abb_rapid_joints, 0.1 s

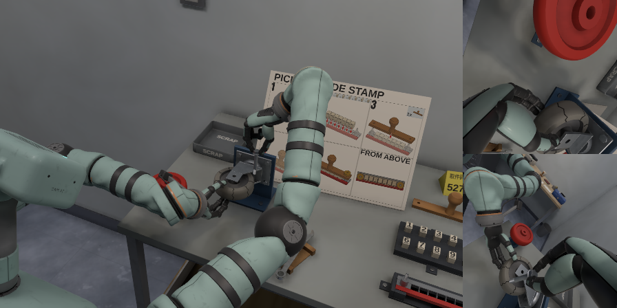R joints 106 52 -30 50 158 -144 4, 619 -228 1084, 0 0 -100, 3 100 0, 2, tips 13 29 104, 14 50 105, 6 37 53. L joints 110 16 -74 88 69 -98 -65, 599 -156 945, 97 -26 0, 0 0 100, 43, tips 12 -12 104, 18 -67 105, 3 -67 105. Torso joints 122. Base. Camera -156 -493 1682, 74 31 -60, 41 -91 3
T_ROB_R: MoveAbsJ [105.7,51.8,-29.9,50.0,158.4,-144.4,3.6], vmax, fine, tool0;
T_ROB_R: g_MoveTo 1.8;
T_ROB_R: Set_thumb [13.3,29.4,103.9];
T_ROB_R: Set_index [13.6,50.3,104.6];
T_ROB_R: Set_middle [5.7,37.3,53.1];
T_ROB_L: MoveAbsJ [110.4,15.7,-74.5,87.8,69.0,-98.2,-65.2], vmax, fine, tool0;
T_ROB_L: g_MoveTo 42.9;
T_ROB_L: Set_thumb [12.3,-12.0,104.5];
T_ROB_L: Set_index [17.7,-67.4,105.5];
T_ROB_L: Set_middle [3.5,-67.5,105.1];
Set_torso [122.4];
Set_base [0.0,0.0,0.0];

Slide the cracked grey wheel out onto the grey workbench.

T_ROB_R: g_MoveTo 0.0;
T_ROB_R: Set_thumb [14.7,39.2,100.9];
T_ROB_R: Set_index [14.9,41.4,101.5];
T_ROB_R: Set_middle [5.7,37.3,53.0];
T_ROB_L: g_MoveTo 34.7;
T_ROB_L: Set_thumb [12.3,-15.5,104.4];
T_ROB_L: Set_index [17.7,-62.5,105.5];
T_ROB_L: Set_middle [3.5,-62.7,105.1];
Set_base [0.1,0.0,0.0];
